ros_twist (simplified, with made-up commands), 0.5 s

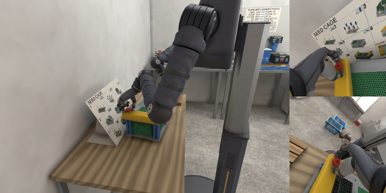R 314 -234 181, 0 0 -100, -99 -14 0, 37, tips 15 21 124, 24 73 125, 6 73 125, -10 40 66, -22 39 60. L 447 123 182, 1 -1 -100, -88 -48 0, 37, tips 15 -21 124, 24 -73 126, 6 -73 125, -10 -40 66, -21 -39 60. Base. Camera -69 875 647, 43 -81 -40, -89 -46 -3

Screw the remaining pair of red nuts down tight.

right_twist: {linear: {x: 0.002, y: -0.001, z: 0.001}, angular: {x: 0.01, y: 0.00, z: 0.16}}
right_gripper: {position: 0.038}
right_thumb: {thumb_x: 0.000, thumb_y: 0.000, thumb_z: 0.000}
right_index: {index_x: 0.000, index_y: 0.000, index_z: 0.000}
right_middle: {middle_x: 0.000, middle_y: 0.000, middle_z: 0.000}
right_ring: {ring_x: 0.000, ring_y: 0.000, ring_z: 0.000}
right_little: {little_x: 0.000, little_y: 0.000, little_z: 0.000}
left_twist: {linear: {x: -0.001, y: 0.000, z: 0.000}, angular: {x: 0.00, y: 0.00, z: 0.17}}
left_gripper: {position: 0.037}
left_thumb: {thumb_x: 0.000, thumb_y: 0.000, thumb_z: 0.000}
left_index: {index_x: 0.000, index_y: 0.000, index_z: 0.000}
left_middle: {middle_x: 0.000, middle_y: 0.000, middle_z: 0.000}
left_ring: {ring_x: 0.000, ring_y: 0.000, ring_z: 0.000}
left_little: {little_x: 0.000, little_y: 0.000, little_z: 0.000}
cmd_vel: {linear: {x: 0.000, y: 0.000}, angular: {z: 0.000}}
